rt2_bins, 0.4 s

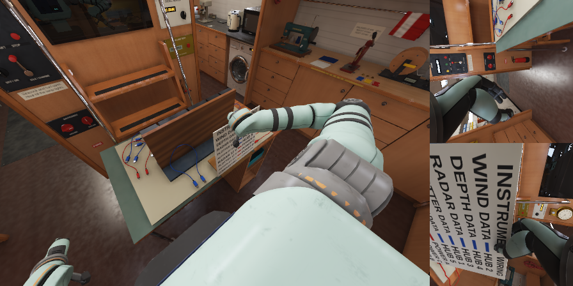R 349 -439 1128, 2 -71 -71, 100 3 0, 0, tips 13 39 102, 18 49 104, 4 52 104. L 380 343 976, 23 63 -74, -94 34 0, 22, tips 12 -22 104, 18 -57 105, 3 -57 105. Base. Head -39 51. Camera 50 -50 1570, 49 -40 -78, -63 -77 0

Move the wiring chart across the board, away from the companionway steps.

0 147 129 119 128 128 128 255 128 128 128 128 128 128 128 128 128 128 128 128 128 128 128 183 128 128 128 128 128 128 128 128 128 128 128 128 128 128
